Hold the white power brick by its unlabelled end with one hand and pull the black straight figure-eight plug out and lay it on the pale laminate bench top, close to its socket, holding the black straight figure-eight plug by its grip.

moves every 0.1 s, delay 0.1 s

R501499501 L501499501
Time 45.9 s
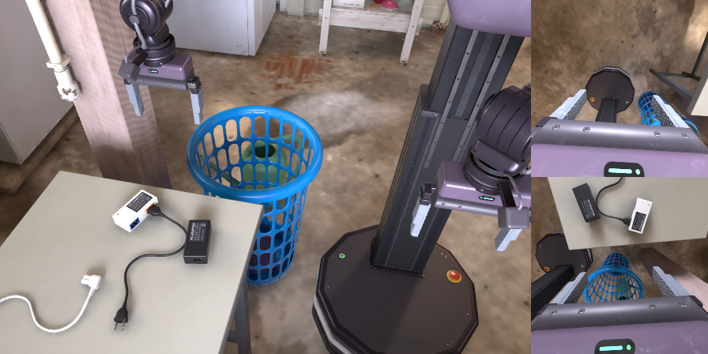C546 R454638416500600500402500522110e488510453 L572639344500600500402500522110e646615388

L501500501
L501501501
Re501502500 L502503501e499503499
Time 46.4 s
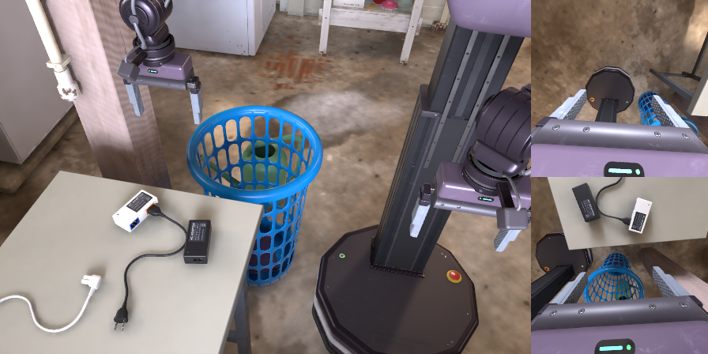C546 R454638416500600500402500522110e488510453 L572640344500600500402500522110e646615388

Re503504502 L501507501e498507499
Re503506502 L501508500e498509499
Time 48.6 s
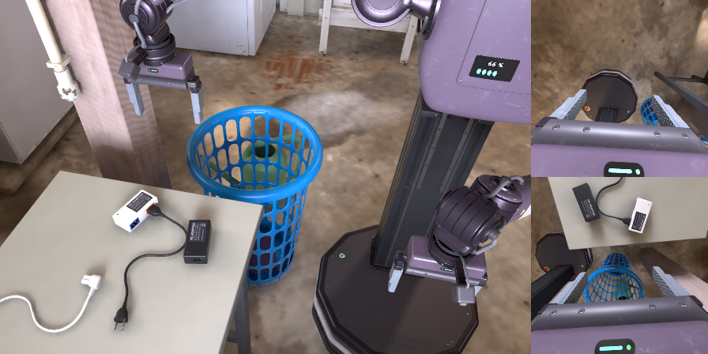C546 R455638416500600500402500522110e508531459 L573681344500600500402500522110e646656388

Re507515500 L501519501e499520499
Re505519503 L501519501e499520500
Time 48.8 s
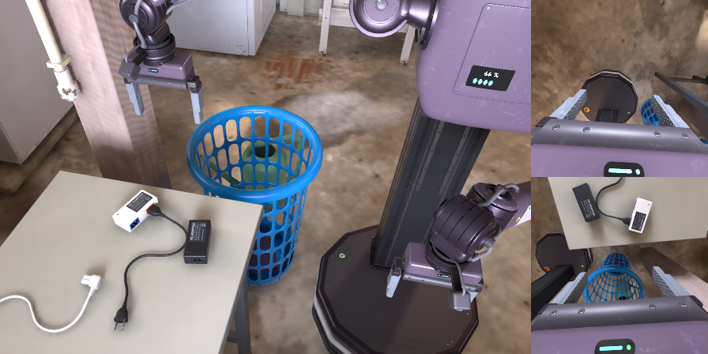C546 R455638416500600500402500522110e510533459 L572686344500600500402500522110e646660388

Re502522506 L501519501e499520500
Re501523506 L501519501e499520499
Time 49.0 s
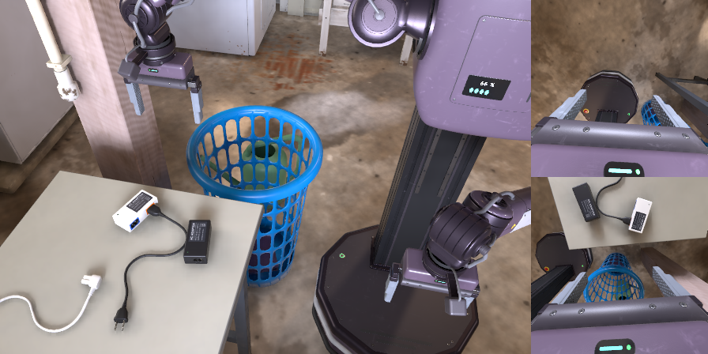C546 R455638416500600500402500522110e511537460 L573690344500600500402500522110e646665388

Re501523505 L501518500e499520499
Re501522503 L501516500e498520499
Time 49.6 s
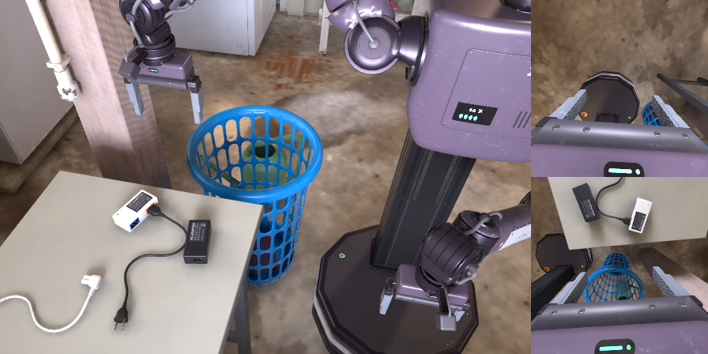C546 R455638416500600500402500522110e513551463 L573702344500600500402500522110e645678388

Re498511499 L501510500e499510500
Re499509499 L501509501e499509499
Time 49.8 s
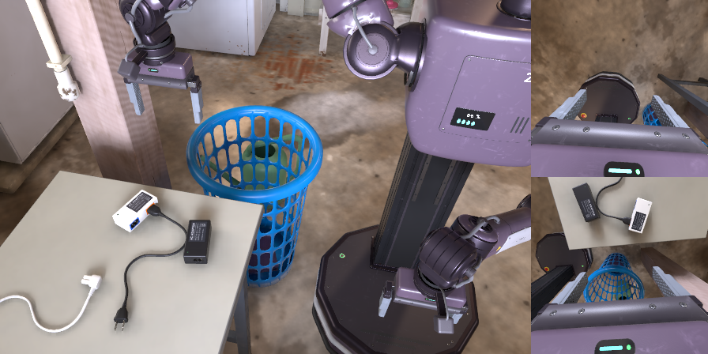C546 R455638416500600500402500522110e513554463 L573705344500600500402500522110e645681388

L501507501e499508499
L501506500e499506500
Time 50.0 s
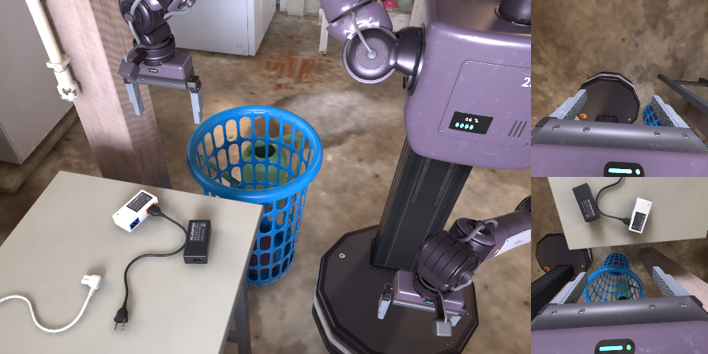C546 R454638416500600500402500522110e514556463 L573707344500600500402500522110e645683388

R501500501 L501504500e499504500
Re497505501 L501502501
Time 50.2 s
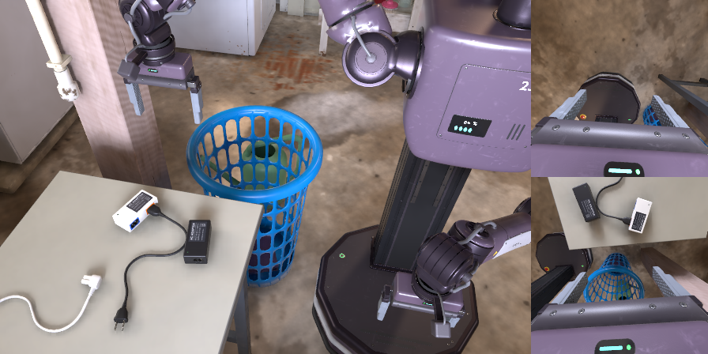C546 R455638416500600500402500522110e514557463 L573708344500600500402500522110e645684388

hold
hold
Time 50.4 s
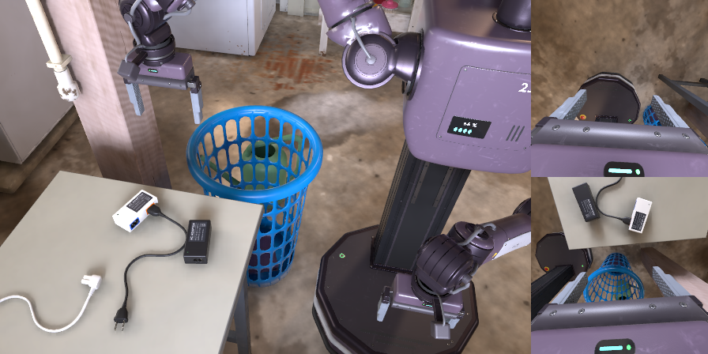C546 R455638416500600500402500522110e514558463 L573709344500600500402500522110e645685388

hold
hold
R490517489497505502460 L494497496493497504460
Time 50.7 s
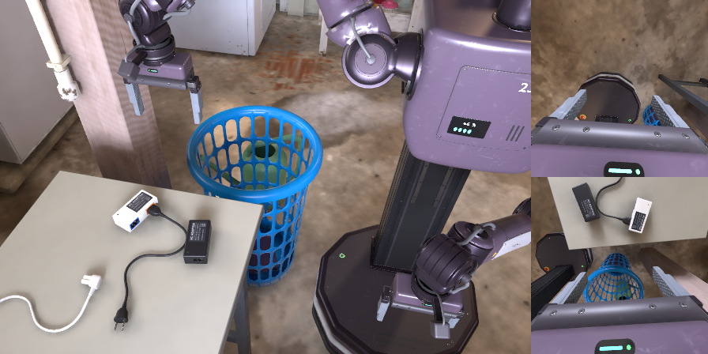C546 R454638416500600500402500522110e514558463 L573708344500600500402500522110e645685388

R479534479493510503500 L487494492487494508460
R474541475492511503500 L483493491485494509460
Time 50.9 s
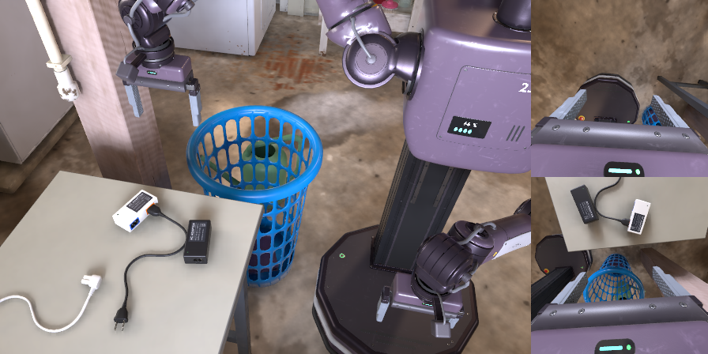C546 R453641414499600498403499525110e511560464 L572708343498600496402499520110e646685387

R474541475492511503500 L484493491484494509500
R475540475491511504500 L486492490484495509460
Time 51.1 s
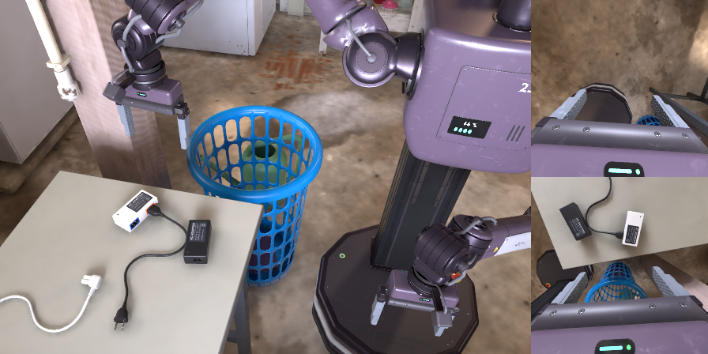C546 R446650409497600493406499533110e504567464 L567707341492598484401494516105e649685384

R475539475491511505500 L487492490485496510460
R475539475492512504500 L487491491485496511460
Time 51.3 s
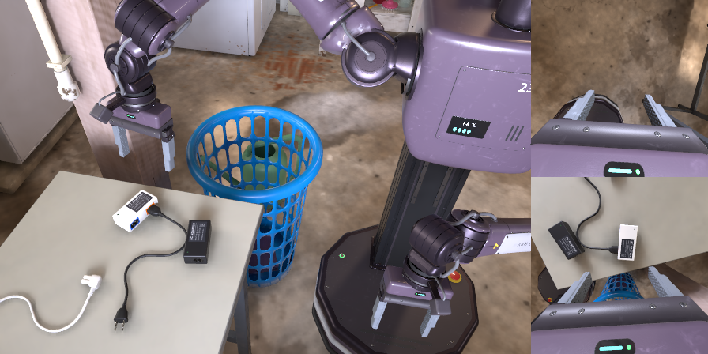C546 R441659403494599487409499541089e499573464 L564705339486595472401489512076e653684379

R476536476492511504500 L488492491486496510468
R485522486495506503500 L493495494491498506500
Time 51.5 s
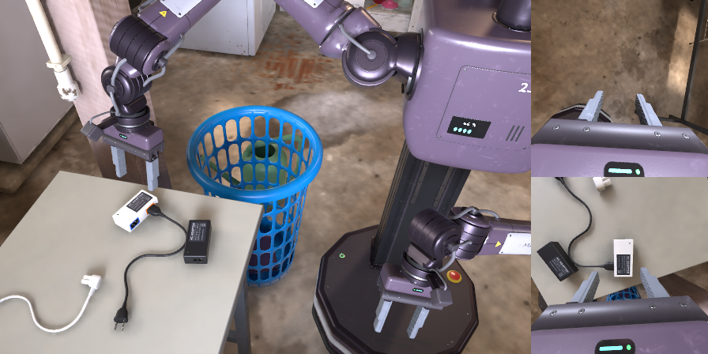C546 R435668398490598482413500549070e493579462 L561703337479590461402482511047e657682372

R496507496498502501500
hold
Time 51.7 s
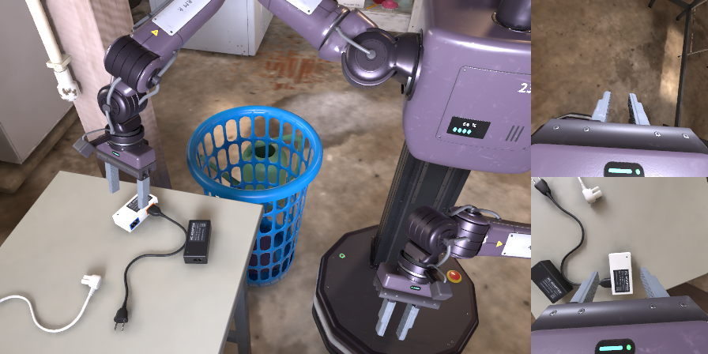C546 R431674394487597479415500553070e490583461 L559702335476585454403478511030e659679367

hold
hold
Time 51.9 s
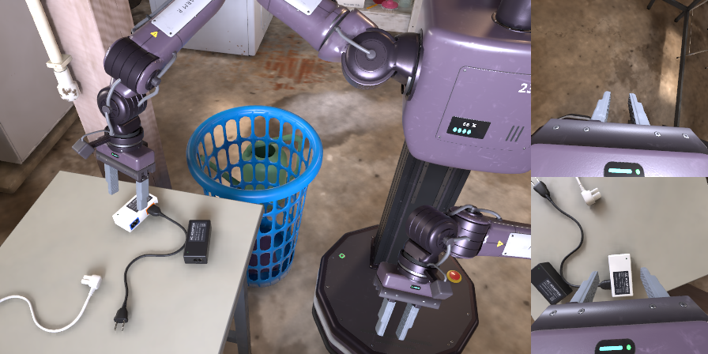C546 R431674394486597478416500554070e490583461 L559702335475585453403478511030e659679367

hold
R496521494 L495496496494499505500
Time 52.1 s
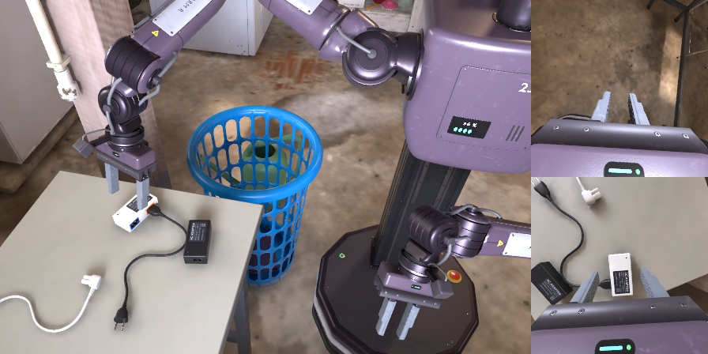C546 R431674394486597478416500554070e490583461 L559702335475585453403478511030e659679367

R492539489500500501500 L490493492487498510500
R494533490 L489493490486498512500
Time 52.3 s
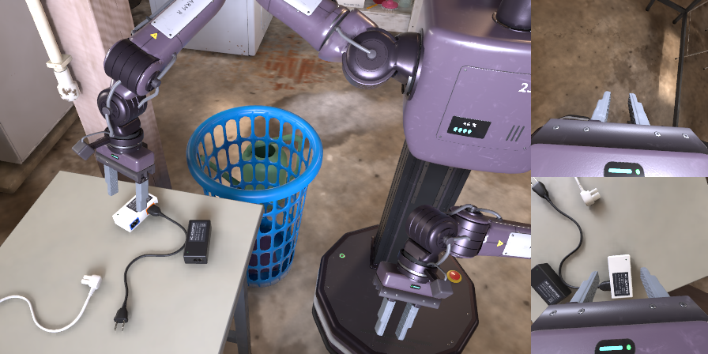C546 R430677393486597478416500554070e489585460 L558701335473583450404475511030e660678364

R498515496500500501460 L491494490487499514500
R501503500499500501460 L493494493489501515500
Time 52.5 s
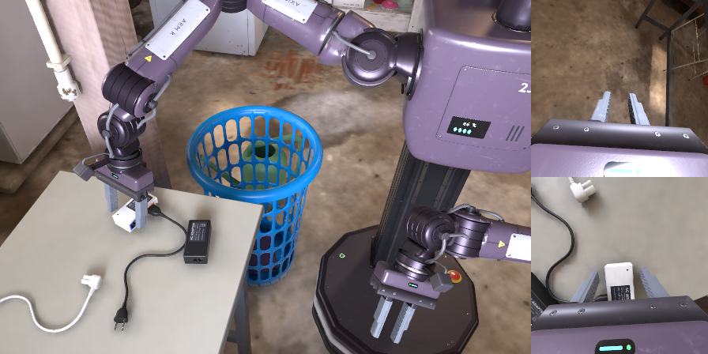C546 R428686390486597479416500554070e486589457 L555700332467574441406468512030e662671355

R502499502499500500460 L495494494490502516500
R501498501500500500460 L495495496493503517500
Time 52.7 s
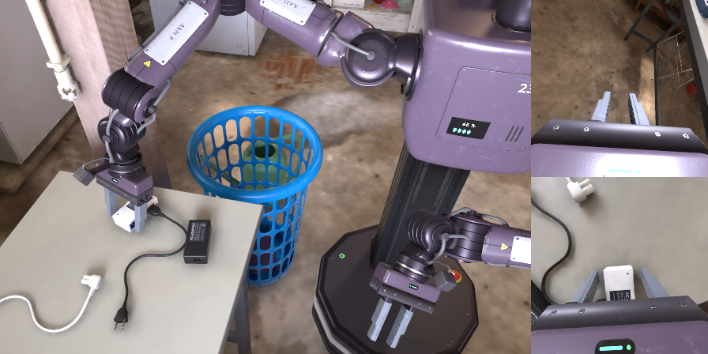C546 R428687390486597478416499554066e485589456 L553699330459564435410458516030e663664347

R500499500500500500460 L494497498496505517500
R501500500500500500490 L493498503498507517500
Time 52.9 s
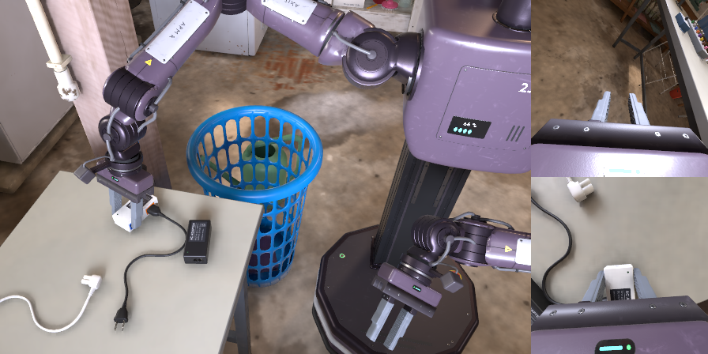C546 R428687390486597478416500554045e485589456 L552698329450554433417448520030e664658342

R501500501500500500490 L494497506499507516500e510499500
R502500501500500500490 L496498505500505510500e506499500
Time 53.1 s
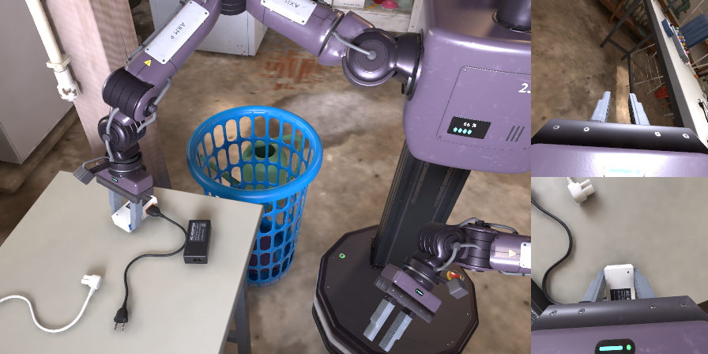C546 R428687390486597478416500554045e485589456 L550697329440546435426438525030e666657341

hold
R501500501
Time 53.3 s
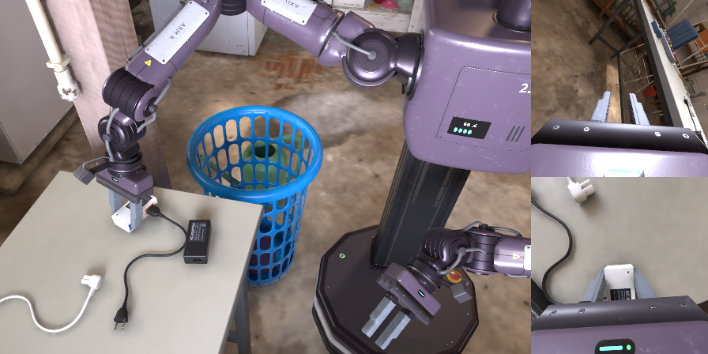C546 R428687390486597478416500554045e485589456 L549697330433541438432432528030e667657341

L501499501
hold
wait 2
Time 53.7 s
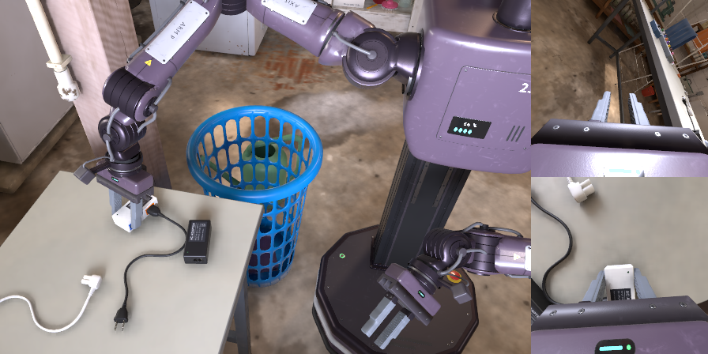C546 R428687390486596478416500554045e485589456 L549697331433541438432432528030e667657341

hold
L501499501
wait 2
R501489500 L495497507502504506500
R502478500 L488495513504509513500
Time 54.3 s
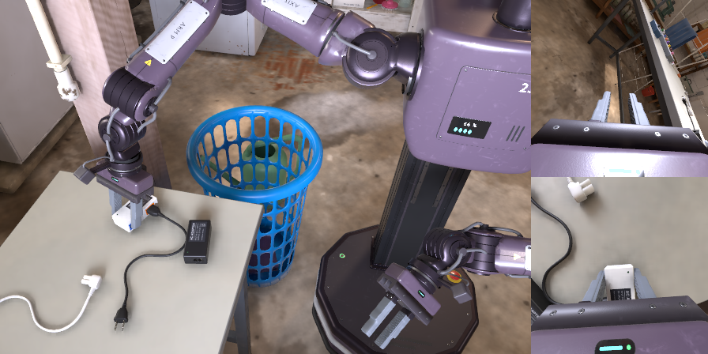C546 R428687390486596478416500554045e485589456 L549697331433541438432432528030e667657341

R505472500 L485493517505511514500
R510473500 L483492520506512513500e503500500
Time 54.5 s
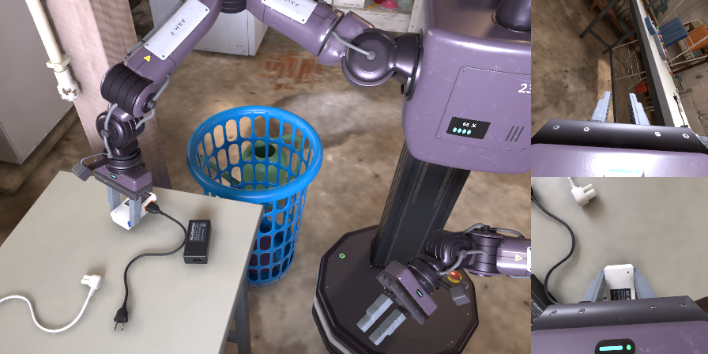C546 R428683390486597478416500554045e486588457 L546696333426536444441425530030e670658342

R520482497500502500500 L479490523507513513500e498498498
R528490494500504500500 L476490525508513512500e494499499
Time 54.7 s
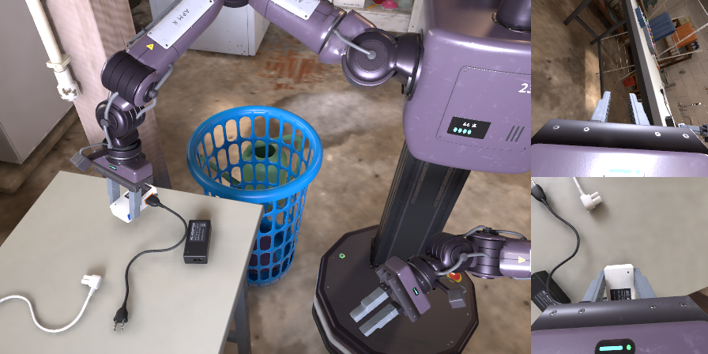C546 R430677390486597478416500554045e488586459 L542694337418531452451418531030e671658342

R533496494500504500500 L473488527508514510500e490500499
R535498494500504500500 L472487529509514509500e486501498
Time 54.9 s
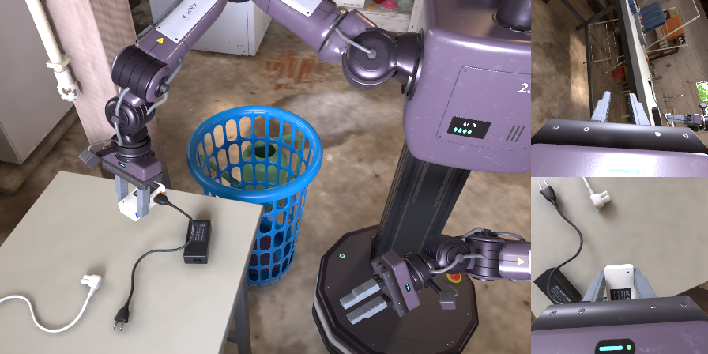C546 R436675388485597479417499556045e490585461 L537692343411526462462412530030e669658342

R535500494500504500500 L470486531509514509500e481501498
R534500493500503500500 L468485532509514508500e477501499
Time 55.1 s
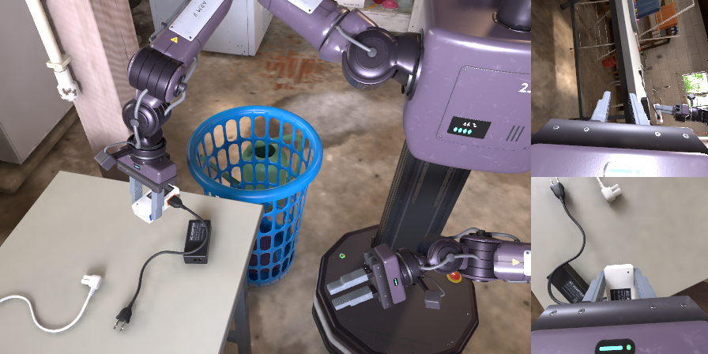C546 R443675387484596479419499559045e491584463 L530689349406522474471408527030e666658342

R534500494500503499500 L466484534510514508500e474502501
R535499494500504499500 L466483534510514508500e471502502
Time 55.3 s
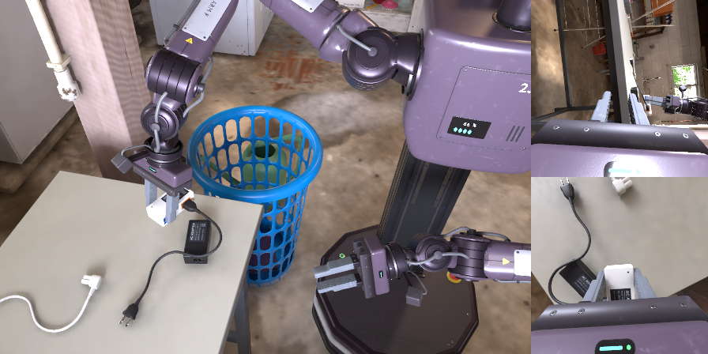C546 R451675385483596480421499561045e492584464 L523686356403517486480405523030e661659342

R535498493500504500500 L465483535510515507500e468502504
R535499493500503500500 L464482535510515507500e465502507
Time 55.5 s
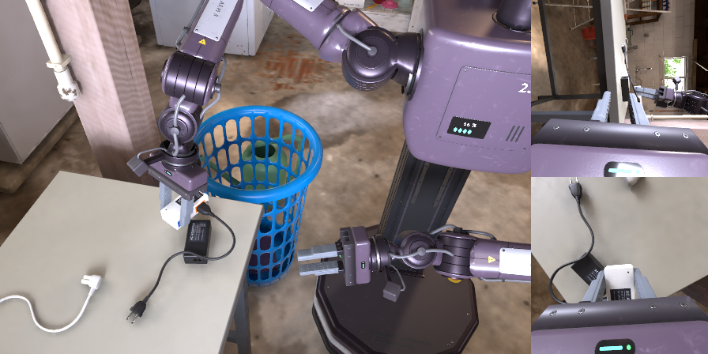C546 R458676383483597480423499564045e492584464 L515683364401512497488402517030e655659343

R535499494500503500500 L464481535511514506500e463502510
R532499495500503500500 L466482533510512505500e464502511
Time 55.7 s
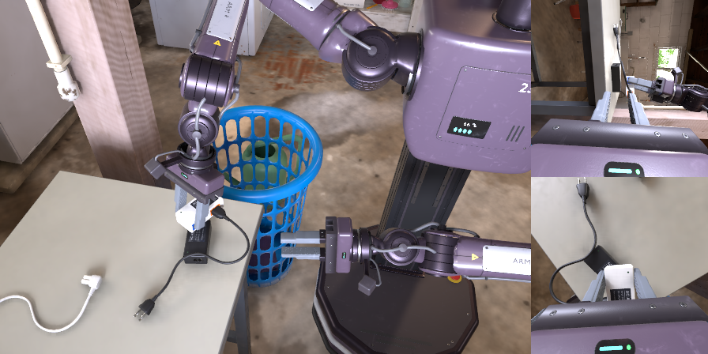C546 R466676381482596481424499566045e492584464 L507679372401506510494401510030e648660344

R520499497 L480489521506508504500e477501508
L495496507
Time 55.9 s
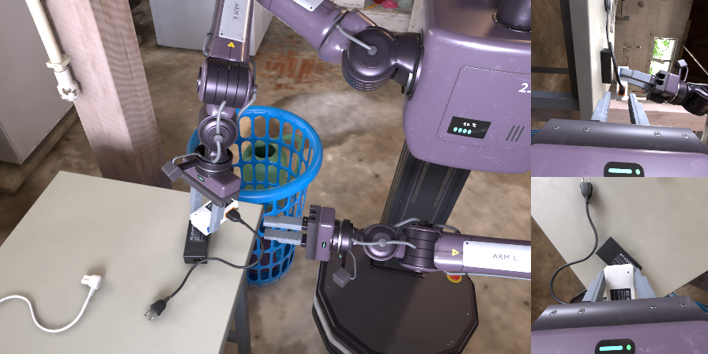C546 R473676380481596481426499567045e491585463 L499675379402502519499400502030e640660347

R502498500 L502499500500500500500
hold
